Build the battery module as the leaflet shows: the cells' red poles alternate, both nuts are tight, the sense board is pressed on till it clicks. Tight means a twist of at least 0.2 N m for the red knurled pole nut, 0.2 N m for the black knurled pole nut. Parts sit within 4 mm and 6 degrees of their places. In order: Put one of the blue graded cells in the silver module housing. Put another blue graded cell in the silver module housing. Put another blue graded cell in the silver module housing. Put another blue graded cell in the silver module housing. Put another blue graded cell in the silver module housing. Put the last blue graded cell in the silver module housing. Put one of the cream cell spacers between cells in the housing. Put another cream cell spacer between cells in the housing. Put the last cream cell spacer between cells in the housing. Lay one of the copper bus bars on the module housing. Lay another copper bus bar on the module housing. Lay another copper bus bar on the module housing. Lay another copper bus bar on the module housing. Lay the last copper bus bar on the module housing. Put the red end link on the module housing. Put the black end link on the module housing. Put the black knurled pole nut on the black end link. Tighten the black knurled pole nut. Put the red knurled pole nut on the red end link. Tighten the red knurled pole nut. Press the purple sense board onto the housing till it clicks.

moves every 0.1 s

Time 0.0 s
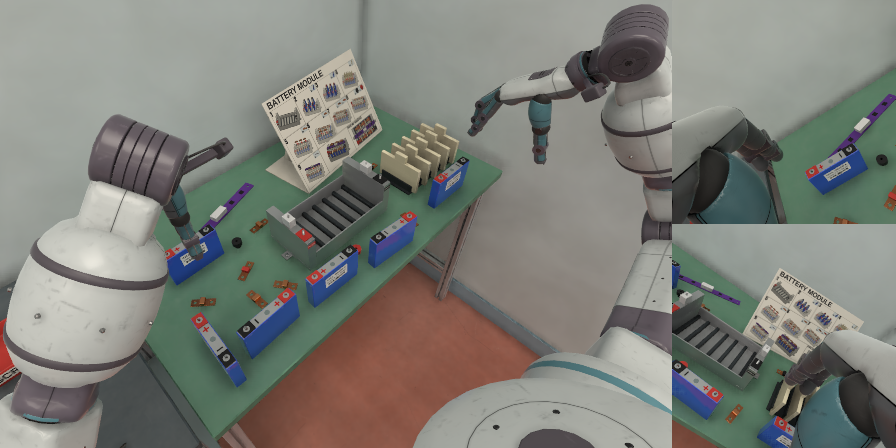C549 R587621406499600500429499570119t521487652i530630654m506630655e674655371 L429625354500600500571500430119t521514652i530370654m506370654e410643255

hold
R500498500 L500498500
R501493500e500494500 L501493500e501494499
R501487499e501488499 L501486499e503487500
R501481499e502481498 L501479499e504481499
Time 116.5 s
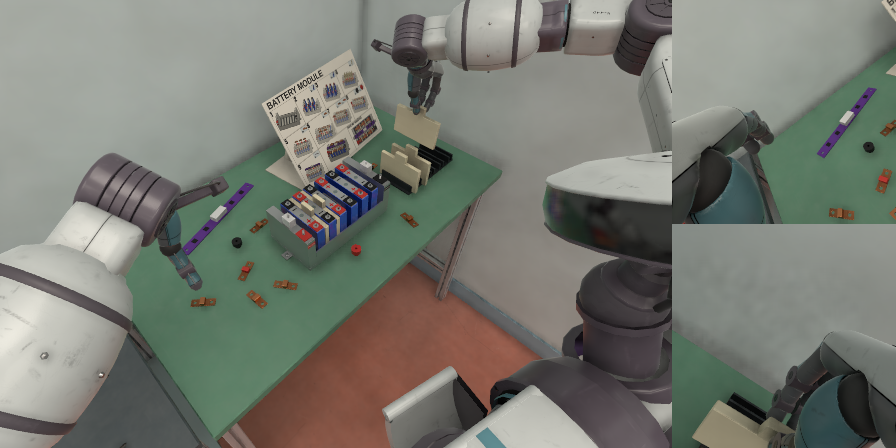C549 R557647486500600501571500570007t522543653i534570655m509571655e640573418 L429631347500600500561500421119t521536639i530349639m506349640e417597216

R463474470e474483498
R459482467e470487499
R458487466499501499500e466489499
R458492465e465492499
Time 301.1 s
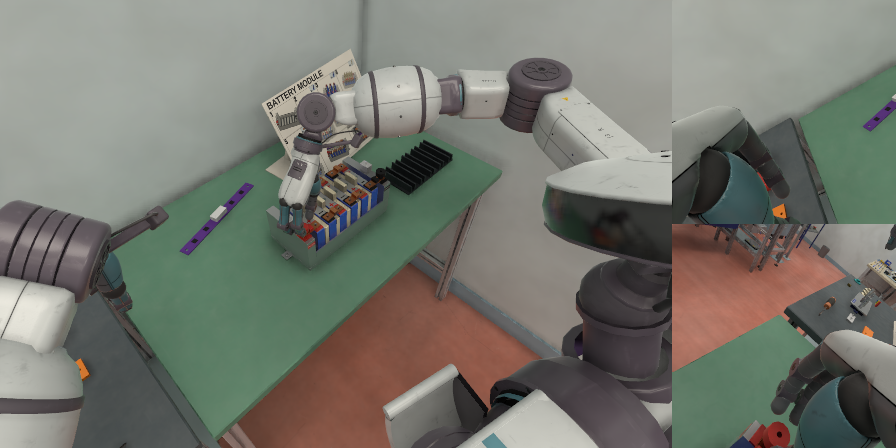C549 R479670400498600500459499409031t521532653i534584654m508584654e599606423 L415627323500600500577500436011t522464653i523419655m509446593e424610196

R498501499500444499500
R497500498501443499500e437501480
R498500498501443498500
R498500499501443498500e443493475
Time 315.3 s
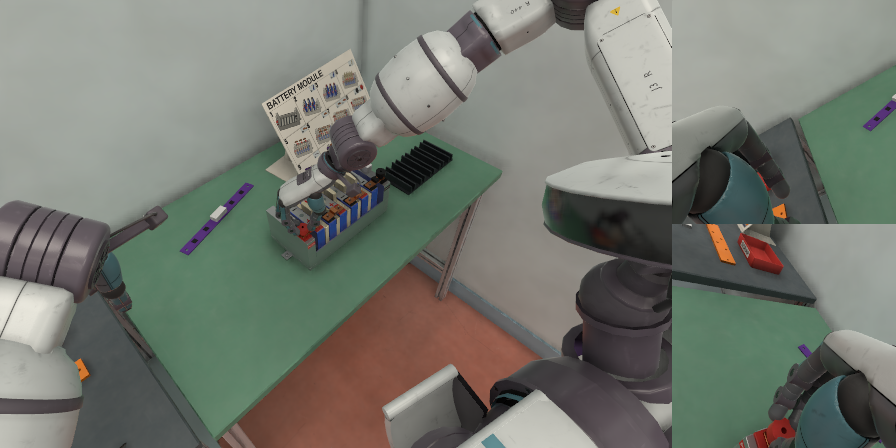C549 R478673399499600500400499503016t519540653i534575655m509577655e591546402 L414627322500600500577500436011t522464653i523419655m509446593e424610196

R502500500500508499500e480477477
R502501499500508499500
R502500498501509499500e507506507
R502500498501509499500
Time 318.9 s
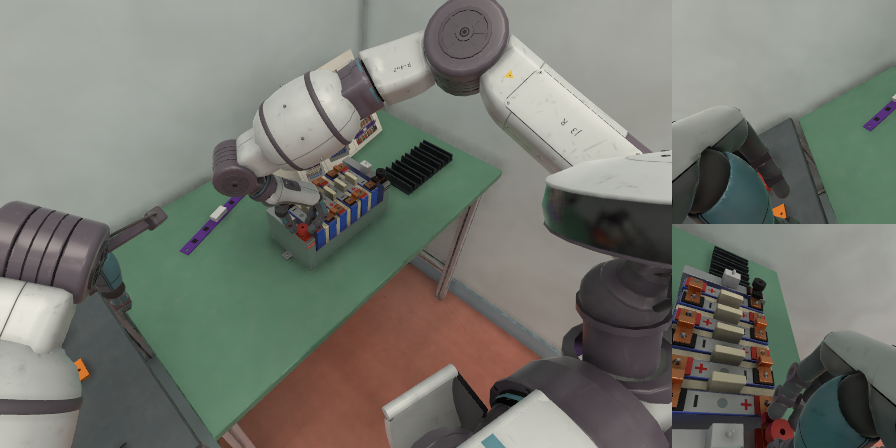C549 R477673399500600500595500530020t522537654i535577655m509577655e550567391 L414627322500600500577500436011t522464653i523419655m509446593e424610196

R501496500500462500500t500496499i500505499m500505499e525517527
R501495500500452501500t499493499i499507499m500509499e532511528
R501496499500446501500t499495500i499505500m500506500
R501496499500442501500t500498500m500502500
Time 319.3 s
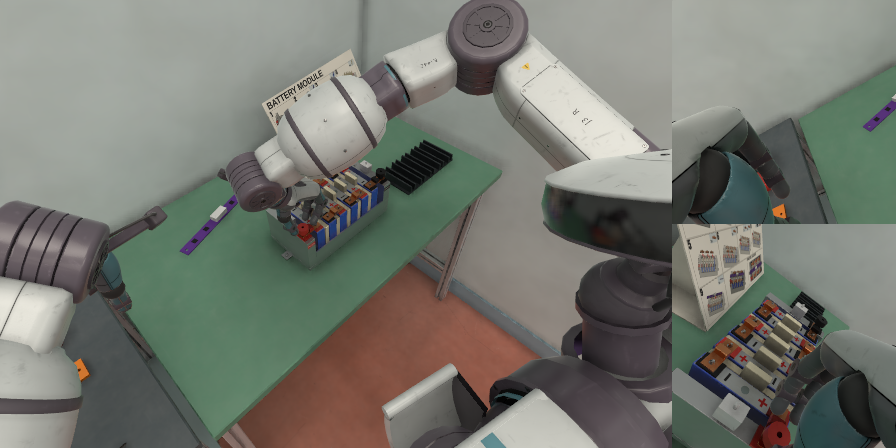C549 R477671399500600500559500581033t522532653i534584655m509585654e561570401 L414627323500600500577500436011t522464653i523419655m509446593e424609196

R502499498500441501500m500498500e542482516
R502500498500441501500t500501500
R502500499499441501500e554490520
R502500500499440501500e558496521
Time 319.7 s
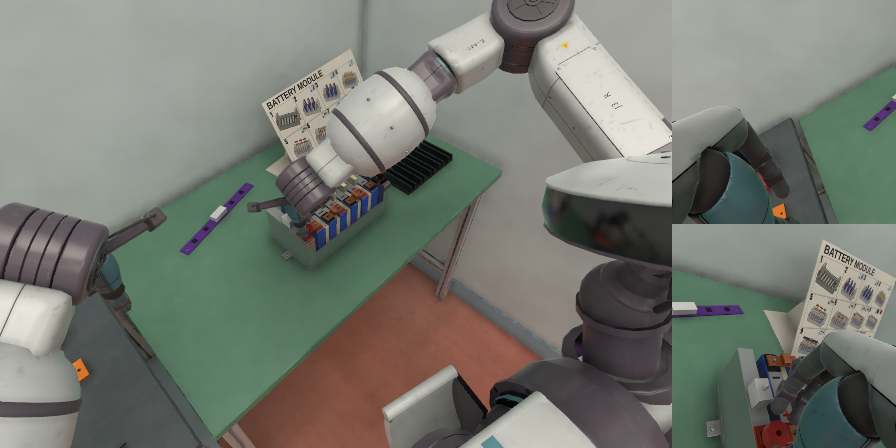C549 R477671399501600500478500598032t522532653i534584655m509584654e579565408 L414627322500600500577500436011t522464653i523419655m509446593e424610196

R502500500499442502500e558501520
R503500500499446502500
R502500500498452502500e544506513
R501500501498461502500
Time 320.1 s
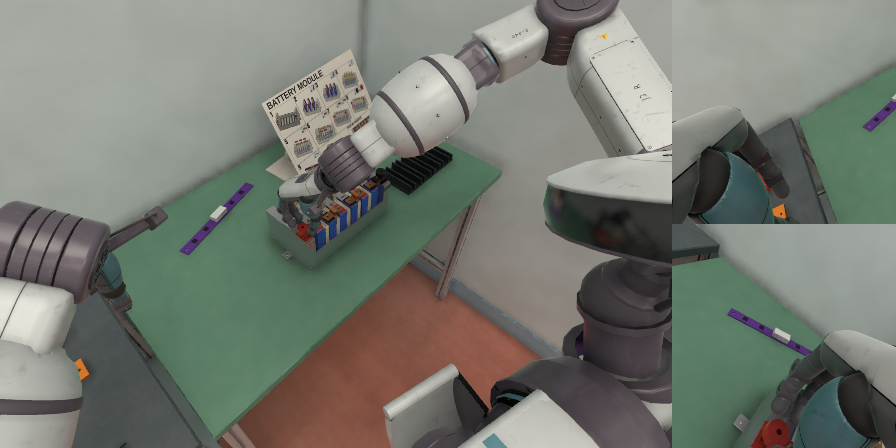C549 R478671399501600501416500555031t522532653i534584655m509583654e599566415 L415627323500600500577500436011t522464653i523419655m509446593e424610196

R500499501498469501500e519498503
R500500501498473501500
R500500500499475501500
R500501501499476501500
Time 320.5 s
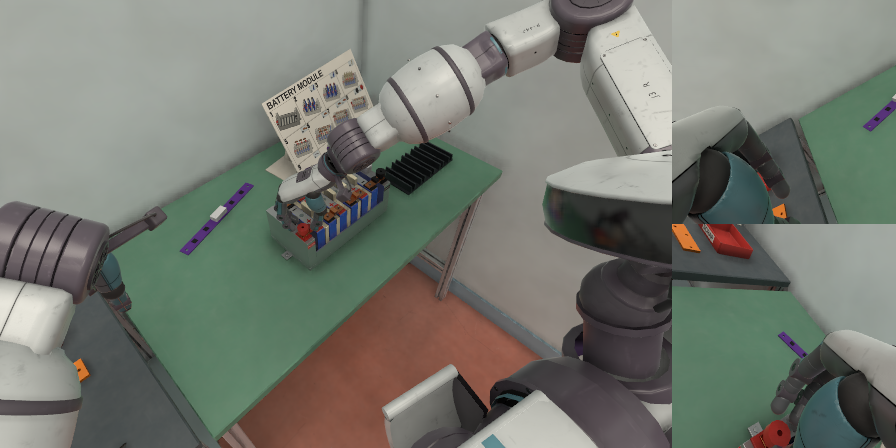C549 R478670399500600501401500516031t522532653i534584655m509583654e604565416 L414627322500600500577500436011t522464653i523419655m509446593e424609196

R499500501499476501500e512523510
R499500501499476501500e518548518
R500501501499476500500e518562520
R500500502499477500500
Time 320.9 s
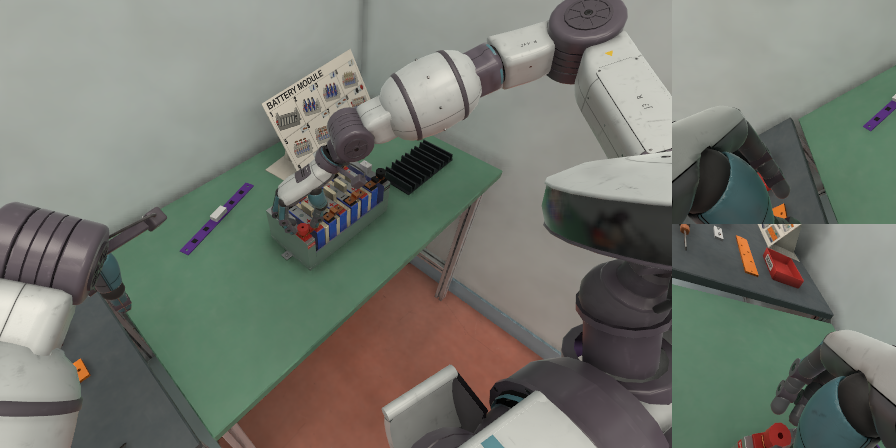C549 R478670399500600502402500481031t522532653i534584655m509583654e610581421 L414627322500600500577500436011t522464653i523419655m509446593e424609196

R500501501499474500500
R499501500499470500500
R499501500499467500500
R499500500499464500500e477531500
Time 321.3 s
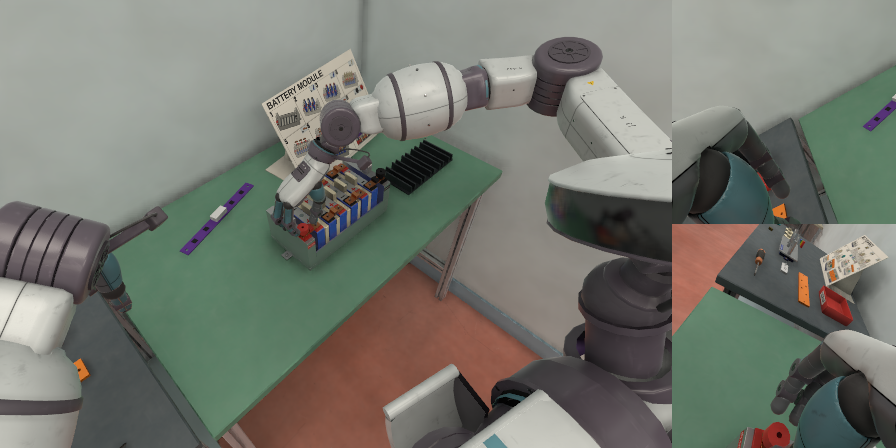C549 R478670399499600501418500443031t522532653i534584655m509583654e609599424 L414627322500600500577500436011t522464653i523419655m509446593e425609196

R499501500500458499500
R498500500500452499500e455522493
R498501499500447499500
R498500500500443499500e438508484
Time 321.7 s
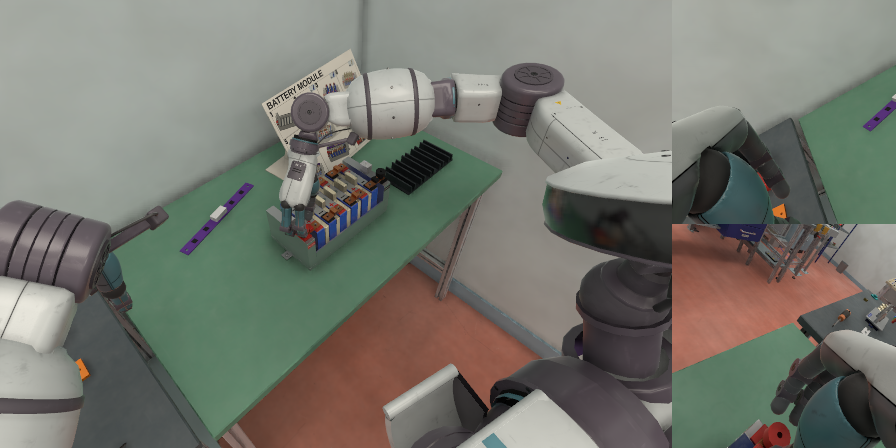C549 R478671399498600500470499405031t522532653i534584655m509583654e593610422 L415627323500600500577500436011t522464653i523419655m509446593e424610196

R498500500501442498500e436497479
R498500499502443498500e437488476
R498502499502442498500e444489475
R498504499502442498500e451491476
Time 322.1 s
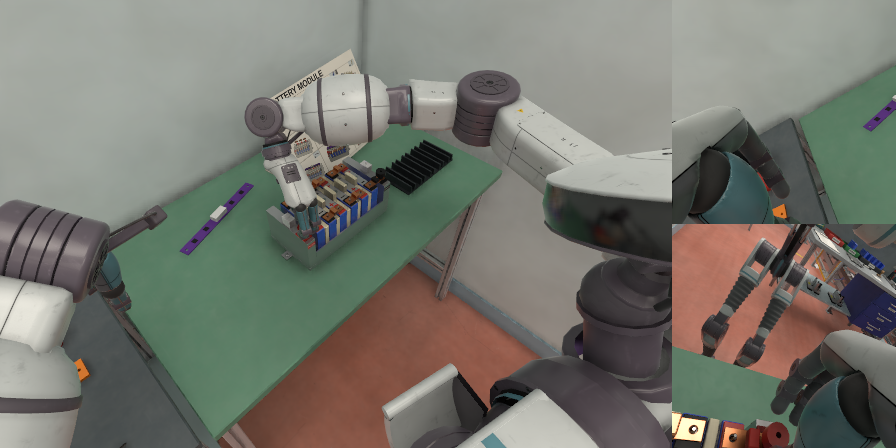C549 R478671399497600499550500413031t522532653i534584655m509583654e570608413 L414627323500600500577500436011t522464653i523419655m509446593e424609196

R498506499502448498500e460481478
R498502500503457499500e472473483
R500501501503472499500
hold
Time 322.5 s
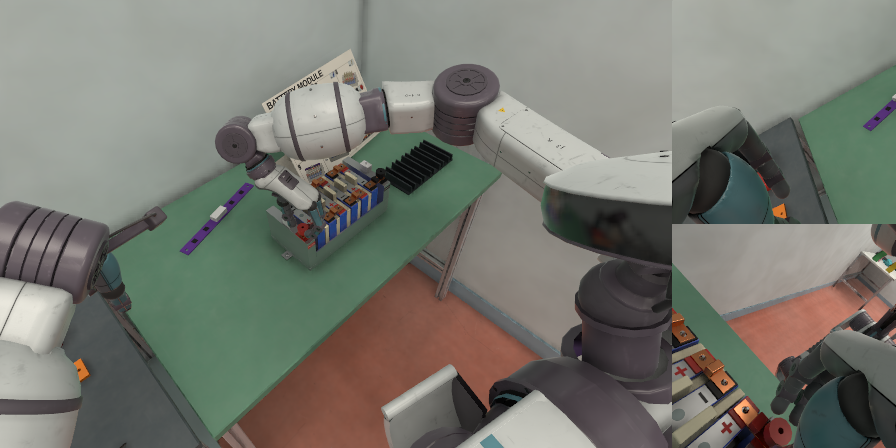C549 R477673399498600498591501458031t522532653i534584655m509583654e559602407 L414627322500600500577500436011t522464653i523419655m509446593e424610196

hold
R500500500501500499500
hold
Rt500501500i500498500
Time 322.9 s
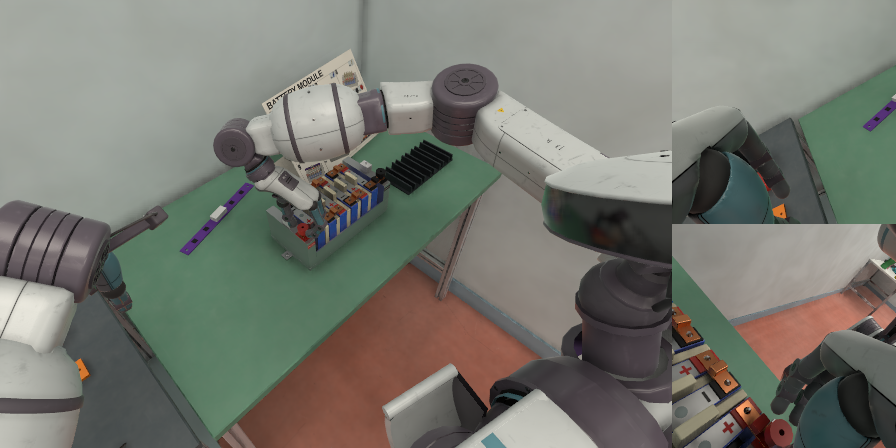C549 R478673399499600499592500460031t522532653i534584655m509583654e559601407 L414627323500600500577500436011t522464653i523419655m509446593e424610196

R500500500t500504500i500494500m501497501
R500501501t500505500i500493500m501496501
R500502501t500505500i499493500m500495500
R500502500t500505500i499493500m500494500
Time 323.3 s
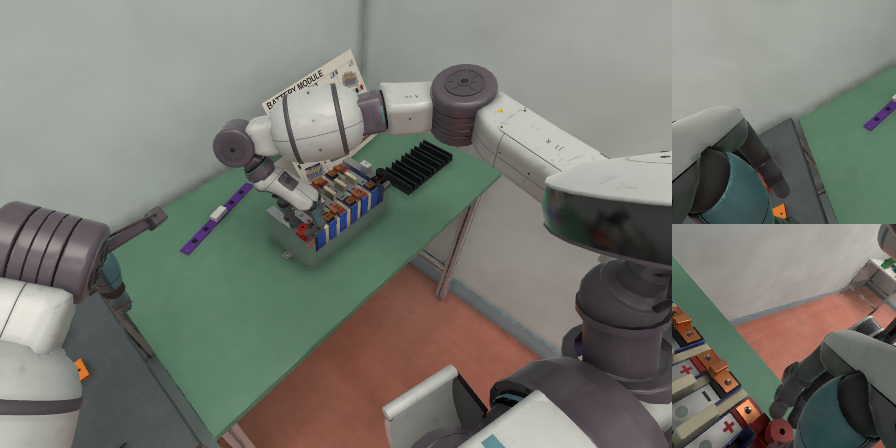C549 R477673399500600500592500460021t522537653i534577655m509580655e558601407 L414627322500600500577500436011t522464653i523419655m509446593e424610196

Rt499500500i500498500m500494500
Rt500506498i500496498m500498498
R500501500500510500500t501515496i499492497m499495497
R500501500500524500500t502522493i498489496m499492496e509505506
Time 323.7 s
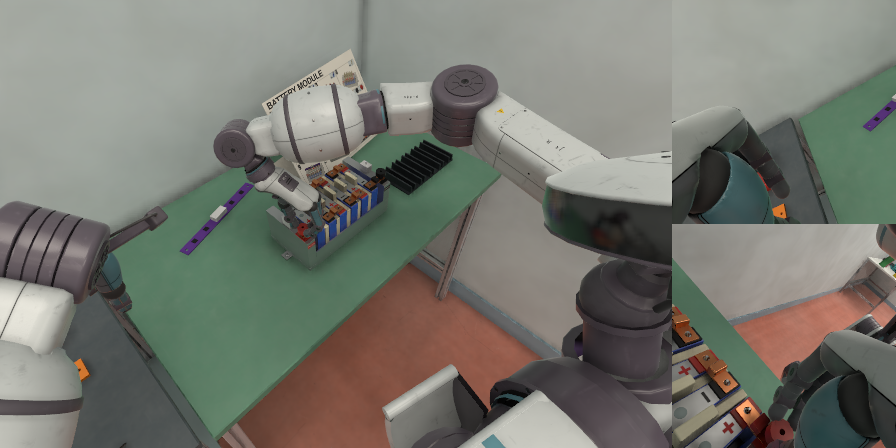C549 R478673399500600500590500456018t522538653i534575655m509577654e559602407 L414627322500600500577500436011t522464653i523419655m509446593e424610196

R500501500500540500500t502517495i498491497m500494498e518505511
R501500500500551500500t503519495i498490497m500494498
R502500500500557500500t503519494i498489496m500493497e542508522
R502501500499559501500t503522493i497488496m499492497e552503524
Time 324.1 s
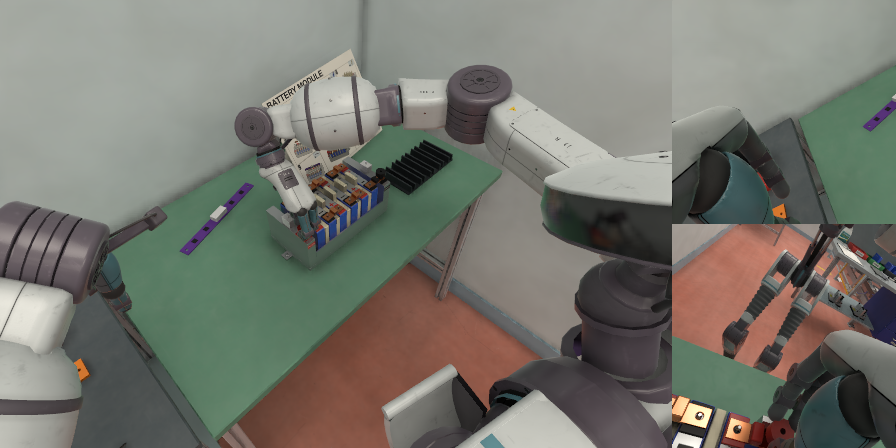C549 R478673399500600502543501410016t521539653i534574655m509576654e570604413 L414627323500600500577500436011t522464653i523419655m509446593e424610196

R502501499499559501500e559499524
R502500499499559502500e563495522
R502501499499558502500e561487517
R501500499499556502500
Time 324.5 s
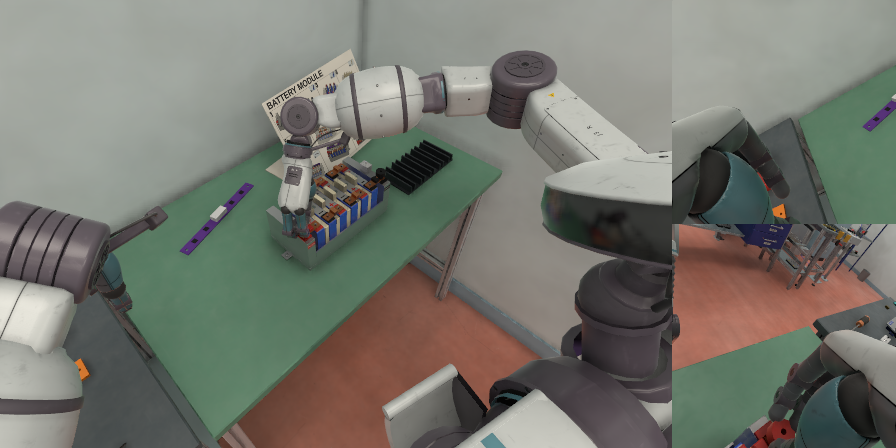C549 R478673399501600502461502408016t520539653i534574655m508576654e593601421 L414627323500600500577500436011t522464653i523419655m509446593e424610196

R501500499499551502500e545470506
R501501499499544502500
R501501499499539502500e520455496 Le500502501
R501500499500533501500
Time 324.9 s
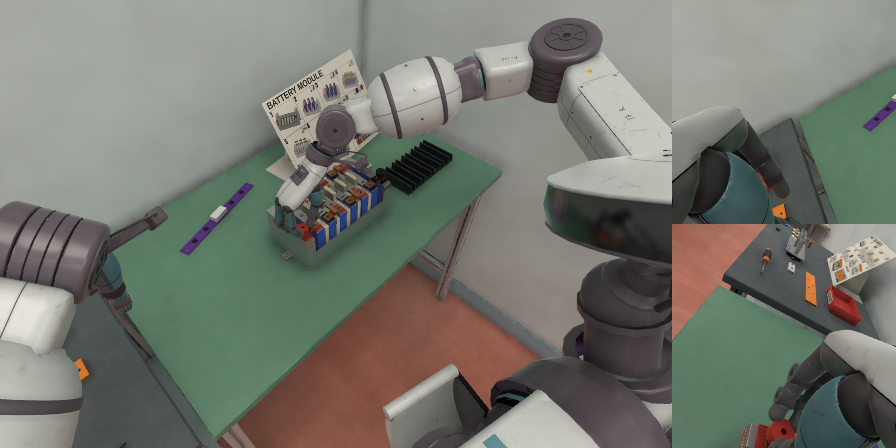C549 R478673399500600500412500452016t520539653i534575655m508576654e606586422 L415627322500600500577500436011t522464653i523419655m509446593e424610196

R501501499500525501500
R501501499500519501500t505522493i498488496
R501501499500516500500e485455482
R501501499501515500500
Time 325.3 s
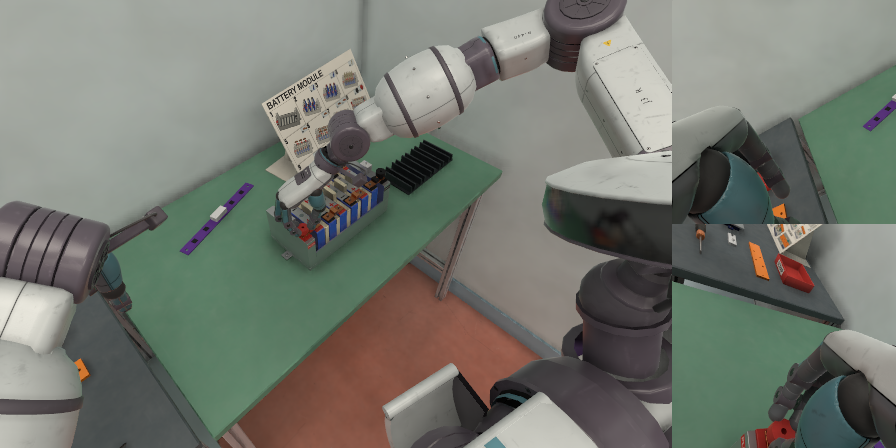C549 R478673399500600499402499481015t520539653i534575655m508576654e603568416 L414627323500600500577500436011t522464653i523419655m509446593e424610196

R501501498501515500500
R501501499501515500500
R501501499501515499500e451437447
R503501499501513498500e458452454
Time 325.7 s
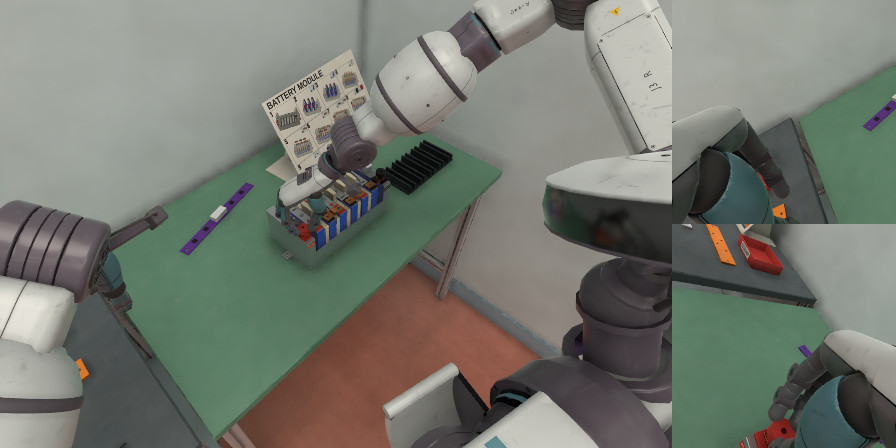C549 R478673399499600499400499503015t520540653i534575655m508576654e589545401 L415627323500600500577500436011t522464653i523419655m509446593e424610196

R503501499501509498500e477475473
R502501499500507499500t507521493m500491496e495494493
R502502499500507500500e510510511
R502501499501507500500e519519521
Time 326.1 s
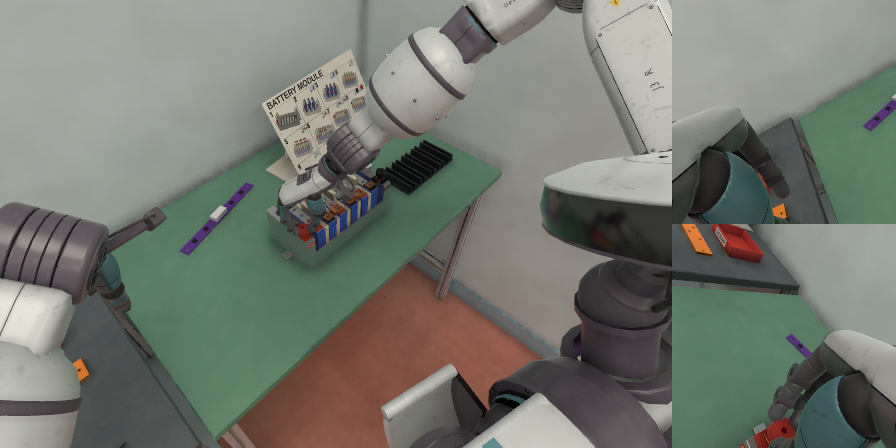C549 R478673399500600499401500516015t520540653i534575655m508577654e585540397 L414627322500600500577500436011t522464653i523419655m509446593e424610196

R502501499501506500500
R501501499500506499500i497486495
R501501499500506499500
R501501499501507500500
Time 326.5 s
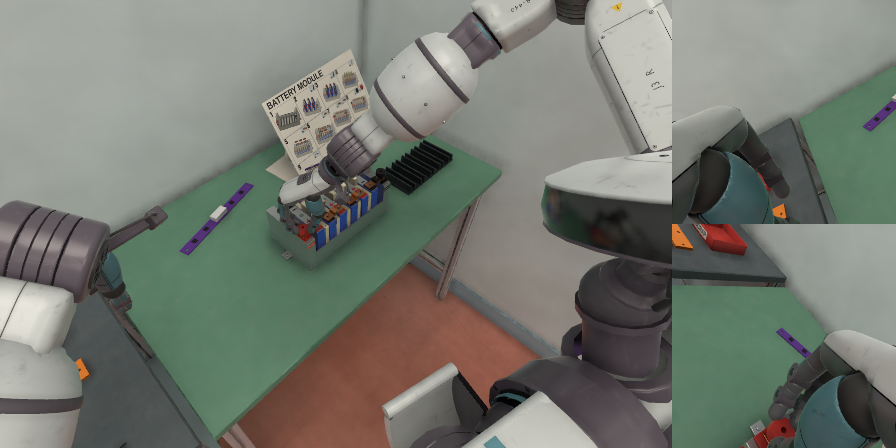C549 R478673399500600499403500525015t521541652i534576655m508577654e590545402 L414627322500600500577500436011t522464653i523419655m509446593e424610196

R501501499501507500500
R501501499500507500500
R501501499500506499500
R501501499501506499500
